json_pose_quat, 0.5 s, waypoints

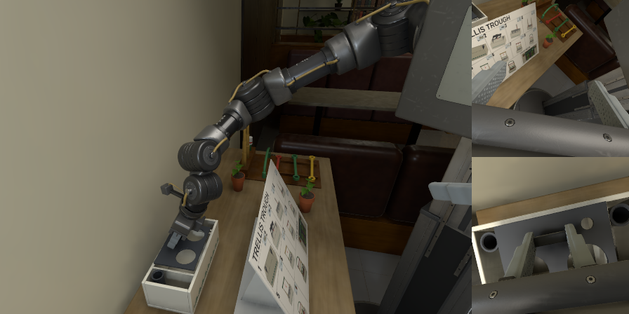R 611 -432 127, 31 -32 -90, -71 -71 1, 39. L 359 52 516, -36 -76 -54, -93 26 25, 110. Camera 768 121 695, -48 -73 -49, -84 54 0
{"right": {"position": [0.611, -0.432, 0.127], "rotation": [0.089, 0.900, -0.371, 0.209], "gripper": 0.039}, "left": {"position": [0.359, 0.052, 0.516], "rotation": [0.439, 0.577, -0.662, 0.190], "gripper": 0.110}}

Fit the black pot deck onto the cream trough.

{"right": {"position": [0.612, -0.432, 0.120], "rotation": [0.073, 0.902, -0.378, 0.197], "gripper": 0.030}, "left": {"position": [0.359, 0.052, 0.517], "rotation": [0.438, 0.577, -0.662, 0.190]}}
